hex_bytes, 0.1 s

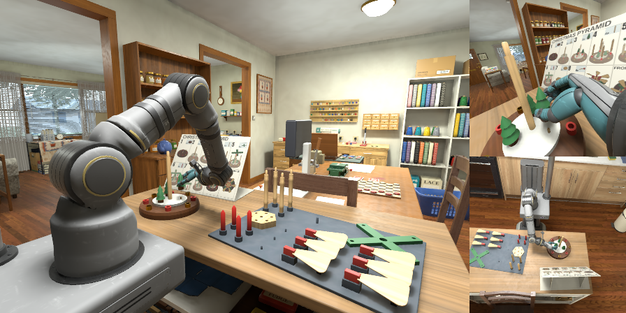R -206 239 900, -86 48 16, 8 -20 98, 20, tips 13 20 105, 20 53 105, 5 52 106. Base. Camera 1190, 0 16 99, 100 0 0

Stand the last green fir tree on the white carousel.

7D77F5819800800800F19800800800800800800800800800800800800
